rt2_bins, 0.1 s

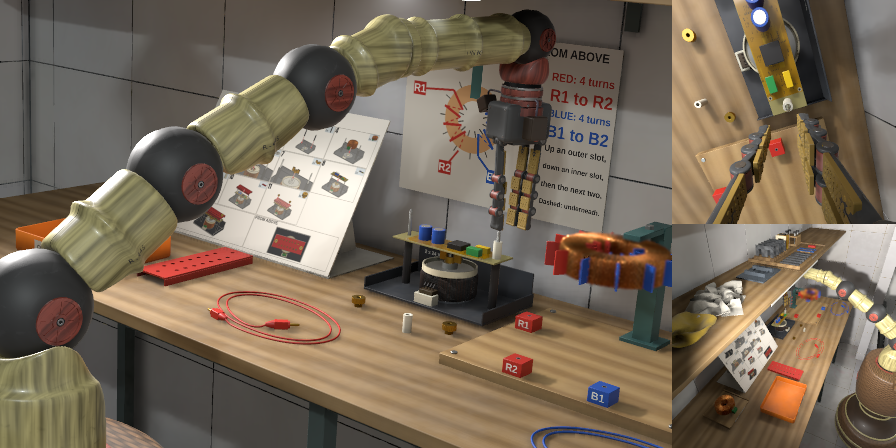R 818 -144 171, -1 0 -100, 96 -29 -1, 32. Base. Camera -682 -997 585, 76 60 -25, 63 -77 6

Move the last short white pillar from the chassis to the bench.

0 130 133 127 128 128 128 193 128 128 128
